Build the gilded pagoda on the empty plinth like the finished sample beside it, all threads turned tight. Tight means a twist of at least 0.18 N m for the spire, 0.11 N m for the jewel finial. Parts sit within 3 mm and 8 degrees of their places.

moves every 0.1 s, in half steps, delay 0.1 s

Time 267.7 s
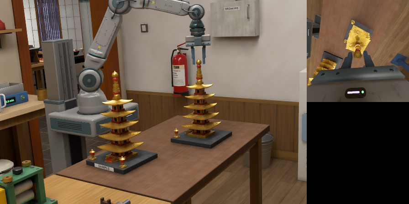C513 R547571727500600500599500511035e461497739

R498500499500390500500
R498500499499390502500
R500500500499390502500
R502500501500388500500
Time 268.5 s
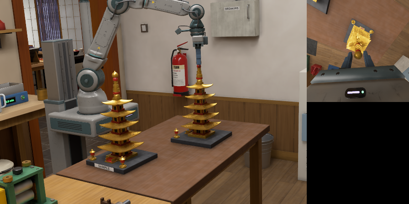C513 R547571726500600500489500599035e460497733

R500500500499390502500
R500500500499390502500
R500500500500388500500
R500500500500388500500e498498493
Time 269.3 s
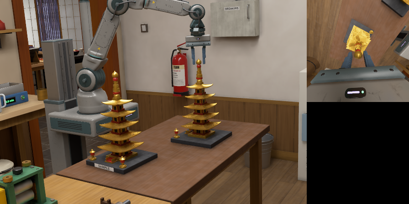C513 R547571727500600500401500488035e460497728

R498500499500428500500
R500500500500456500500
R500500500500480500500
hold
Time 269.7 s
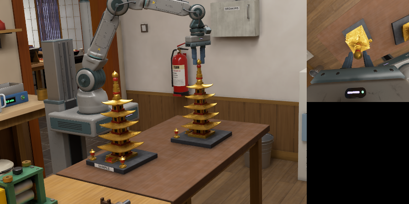C513 R547571726500600501416500446032e460498726

hold
R500500500500500500469
hold
hold
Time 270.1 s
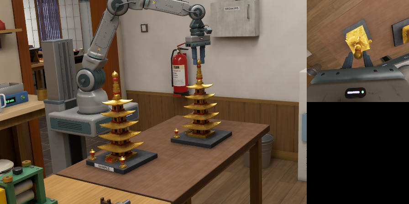C513 R547571726500600500417500445024e460498726

hold
R500500500500524500500
R500500500500566500500
R500500500498598499500
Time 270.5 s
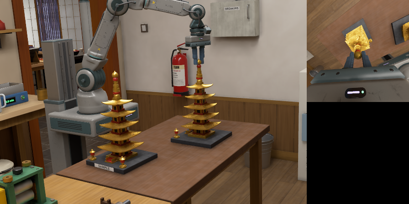C513 R547571726500600500407500463024e460497727

R500500500500610497500
R500500500501610498500
R500500500501610498500
R500500500500610500500
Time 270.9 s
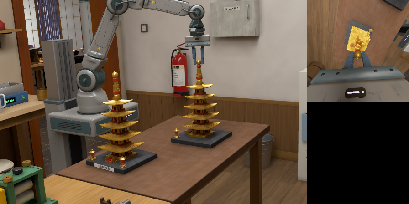C513 R547571726501600500408500539024e459497730

R500500500500612500500
R500500500500610500500
R500500500500610500500
R500500500501610498500
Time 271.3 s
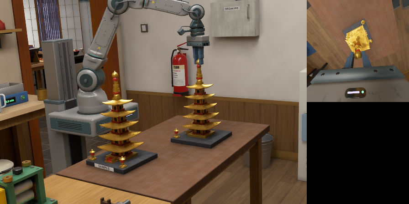C513 R547571726500600500462500593024e460497733

R500500500501612498500
R500500500500612500500
R500500500502610501500
R500500500501610498500
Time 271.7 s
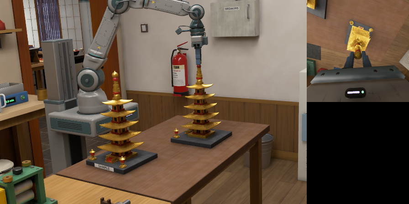C513 R547571726500600500539501592024e460497736

R500500500501610498500
R500500500501610498500
R500500500500610500500
R500500500500612500500
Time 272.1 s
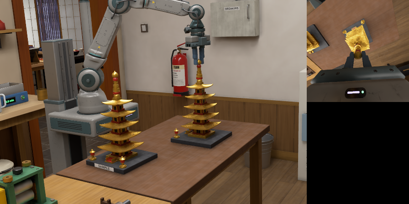C513 R547571727500600500593501538024e461497738

R500500500501612498500
R500500500501610498500
R500500500500610500500
R500500500500610500500
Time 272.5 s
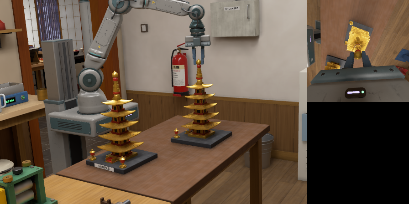C513 R547571727499600500592501461024e461497741

R500500500500612500500
R500500500500612500500
R500500500500610500500
R501500498500596500500
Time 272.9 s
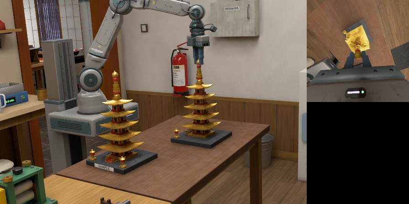C513 R547571727499600500537501407024e462498744

R501500498500572500500e502504517
R501498498498544499500
R501498498498520499500
hold
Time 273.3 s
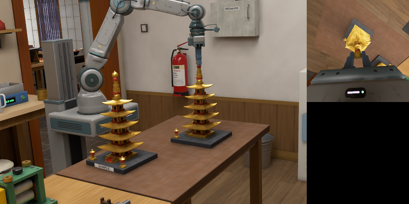C513 R547571727499600500501500400024e462498747

hold
R501498498500500500510
hold
R498500499
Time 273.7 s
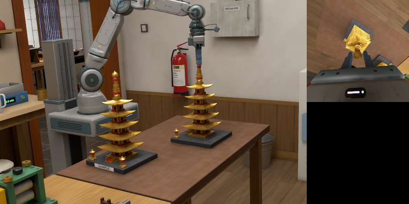C513 R547571726499600500501500400034e462498747

hold
R499500502500492500500
R500500500500456500500
R500500500500416500500
